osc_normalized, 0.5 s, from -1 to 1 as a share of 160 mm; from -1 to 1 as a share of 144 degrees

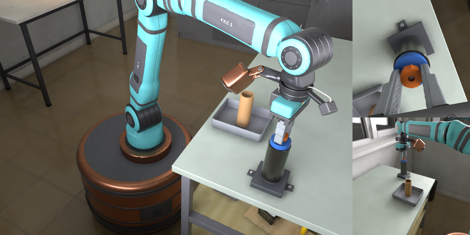R 663 -369 172, 0 0 -100, -33 -94 0, 27. Camera 643 -1002 686, -30 72 -62, 93 38 -1

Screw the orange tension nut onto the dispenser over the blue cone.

[-0.002, 0.001, 0.001, 0.000, 0.000, 0.241, 0.30]
